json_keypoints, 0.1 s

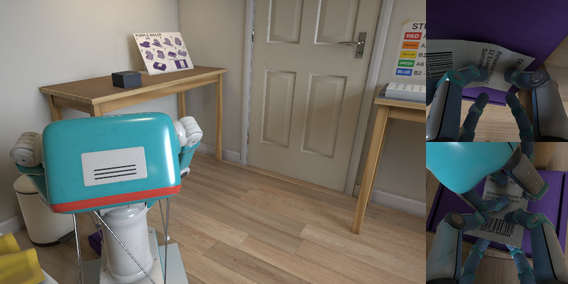R 436 46 99, 37 55 -75, 1 -81 -59, 30, tips 0 -22 123, 21 0 123, 0 22 123, -21 0 122. L 500 77 85, 23 -25 -94, -1 97 -26, 33, tips 0 22 123, 24 0 123, 0 -25 123, -26 0 124. Base. Camera -938 -59 1133, 88 -27 -38, -29 -96 0
{"right": {"points": [391.7, -19.5, 189.4, 435.3, 66.7, 113.9, 435.9, 26.2, 84.6], "thumb": [0.0, -21.8, 123.1], "index": [21.5, 0.0, 122.8], "middle": [0.0, 21.7, 123.0], "ring": [-21.5, 0.0, 121.5]}, "left": {"points": [472.2, 107.1, 197.9, 499.3, 103.0, 78.1, 499.8, 51.9, 91.7], "thumb": [0.0, 21.5, 122.6], "index": [23.8, 0.0, 122.6], "middle": [0.0, -24.7, 123.1], "ring": [-25.7, 0.0, 123.5]}, "base": [0.0, 0.0, 0.000]}

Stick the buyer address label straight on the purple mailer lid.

{"right": {"points": [387.6, -23.9, 192.1, 423.6, 63.0, 113.3, 423.2, 21.6, 83.8], "thumb": [0.0, -22.4, 122.8], "index": [22.1, 0.0, 122.6], "middle": [0.0, 22.0, 123.3], "ring": [-34.0, 0.0, 122.5]}, "left": {"points": [470.1, 110.3, 189.1, 496.9, 113.3, 67.3, 497.6, 47.1, 85.1], "thumb": [0.0, 36.5, 127.1], "index": [36.7, 0.0, 125.9], "middle": [0.0, -25.1, 123.2], "ring": [-26.2, 0.0, 123.7]}}
